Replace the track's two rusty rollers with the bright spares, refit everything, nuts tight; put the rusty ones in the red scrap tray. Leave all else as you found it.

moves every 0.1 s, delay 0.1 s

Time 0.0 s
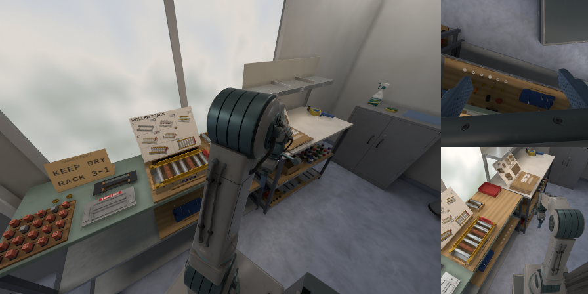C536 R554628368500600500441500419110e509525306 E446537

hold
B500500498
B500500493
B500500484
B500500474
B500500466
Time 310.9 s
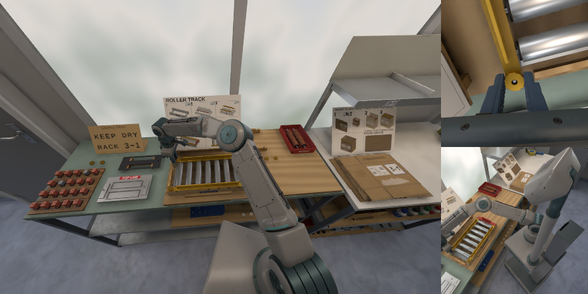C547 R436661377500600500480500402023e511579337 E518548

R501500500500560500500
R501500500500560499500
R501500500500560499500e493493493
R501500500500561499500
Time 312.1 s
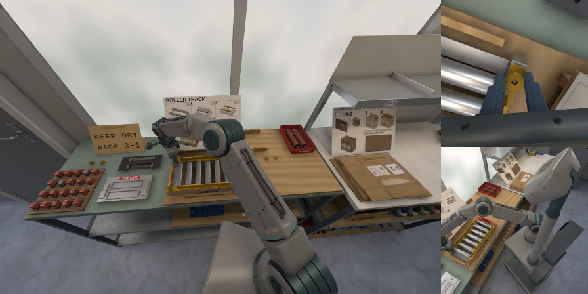C547 R436661377499600500458500591023e502570328 E518548

R501499501500538499500
R501499501501522499500
hold
hold
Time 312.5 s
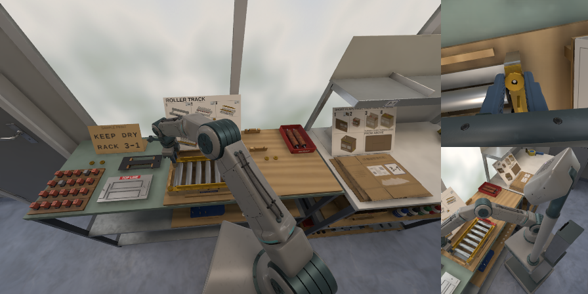C547 R436661377500600500503500600023e498569325 E518548

hold
R501499501500498500510
R501499500500495500508
R501499500500484500500
R500500499501472500500
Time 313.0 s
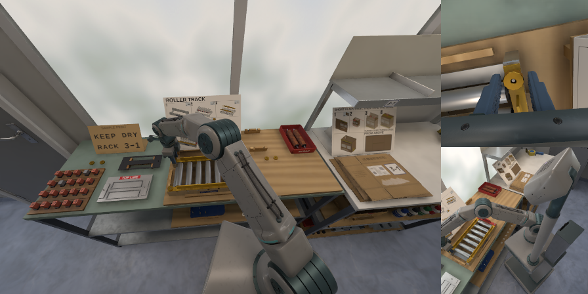C547 R437661377500600499501501600033e499569325 E518548

R500501500500458500500
R500500500500447500500e511506511
R500500500500441500500
R500499500500440501500
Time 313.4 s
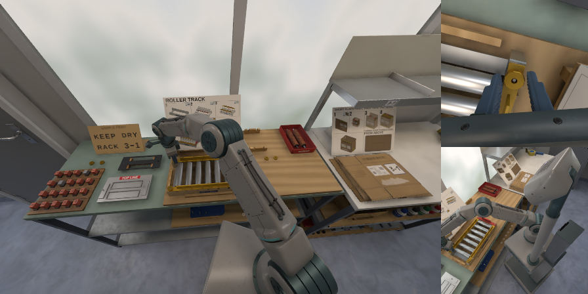C547 R437661377500600500441500581031e503571328 E518548

R500500499499440500500
R500500500499439500500
R500500500500439500500
R500500499500440500500e510509510
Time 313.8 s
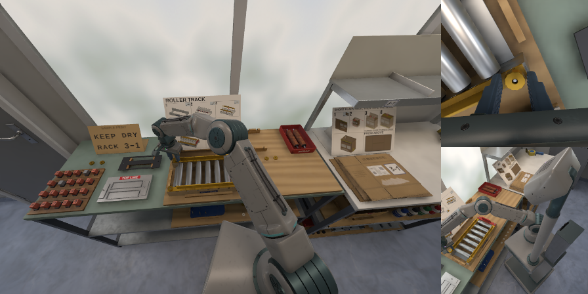C547 R436661377500600500401500510031e506573332 E518548

R500500499500440500500
R500500500500440500500
R501500500500440500500
R500499500500440500500
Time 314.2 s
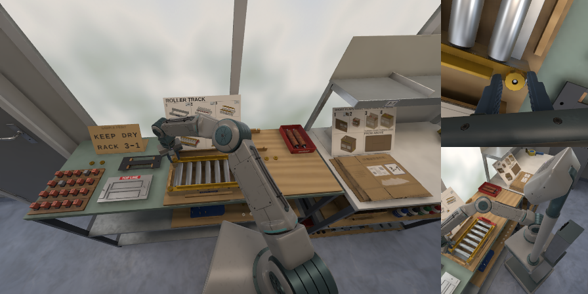C547 R436662377500600500425500433031e509577335 E518548

R500500500499440500500e508511507
R500500500499440500500
R500500500500440500500
R500499500500439501500
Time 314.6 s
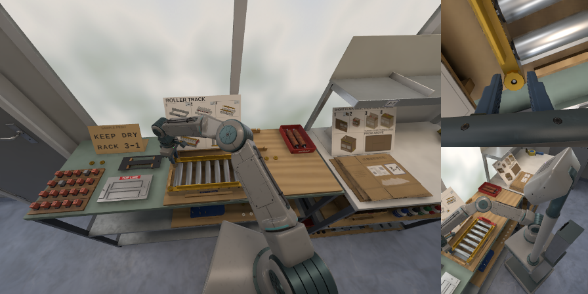C547 R437661377500600500499500400031e512580337 E518548

R500500499500439500500e507511507
R501500500500440500500
R500501500500440500500
R500500499500440500500
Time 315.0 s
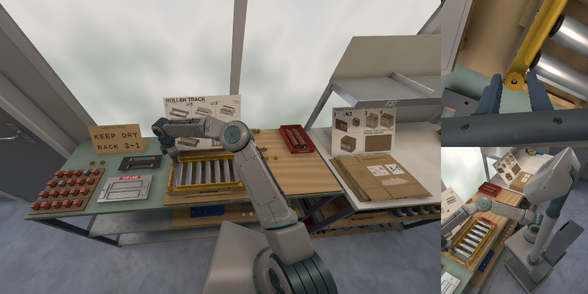C547 R437661377500600500574500432031e514584340 E518548

R500500499500440500500
R500499500500440501500e505510505
R500499500499440501500
R500500500500441500500
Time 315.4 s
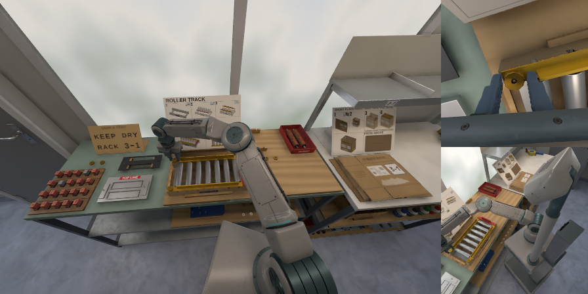C547 R436661377500600500600500509031e516588342 E518548

R500500500500450500500
R500500499500462500488e503507503
R500500500500480500500
R500500500500496500500
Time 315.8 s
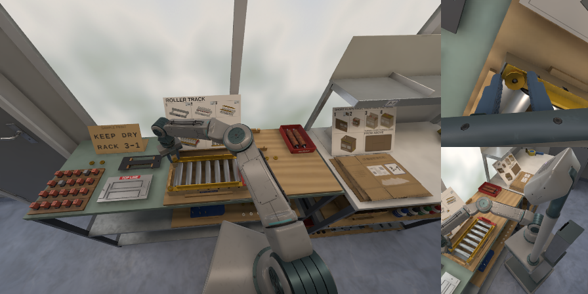C547 R437661377500600500575500566024e516590343 E518548

R500500500500514500500
R500500500500528500500
R500500500500542500500
R500500500500553500500e498493497
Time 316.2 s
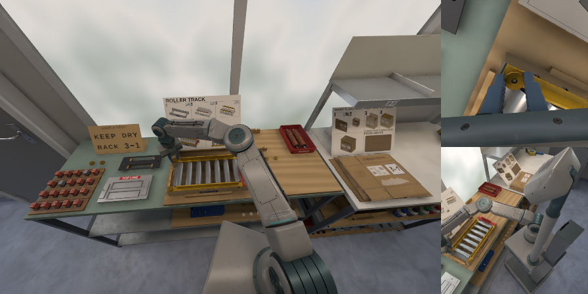C547 R436661377500600500585500553023e516589342 E518548

R500500500500559500500
R500500500500560500500
R501500500500560499500e496492496
R501500500500560499500
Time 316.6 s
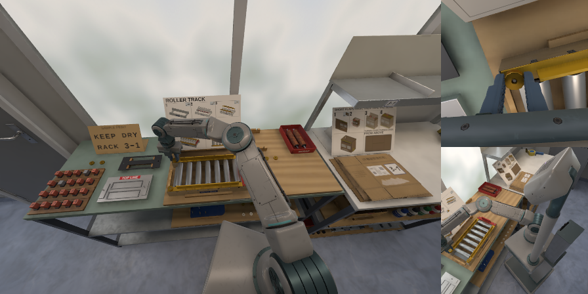C547 R436661377500600500598500479023e515586341 E518548

R501500500500561499500
R501500500500561499500e495492495
R501500500500561499500
R501500500500560499500
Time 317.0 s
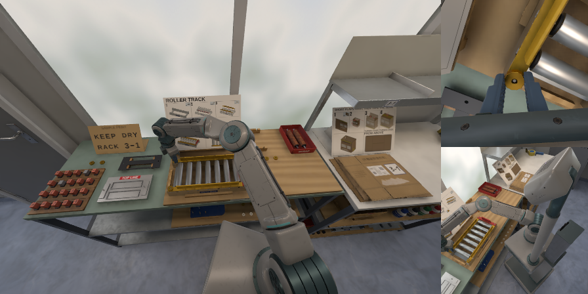C547 R436661377500600500550500413023e513582339 E518548

R501500500500560499500
R501500500500560499500e494492494
R501500500500560499500
R501500500500561500500
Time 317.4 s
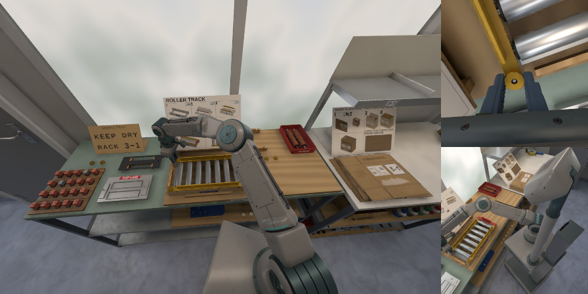C547 R436661377500600500460500408023e510578336 E518548

R501500500500561500500
R501500500500560499500e493493493
R501500500500560499500
R501500500500560499500
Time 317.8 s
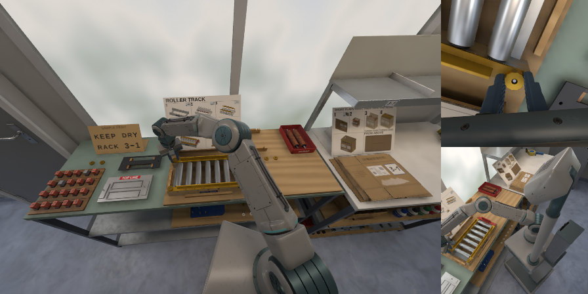C547 R436661377500600500409500459023e508575334 E518548

R501500500500561499500
R501500500500560499500
R501500500500560499500e492494491
R501500500501560499500
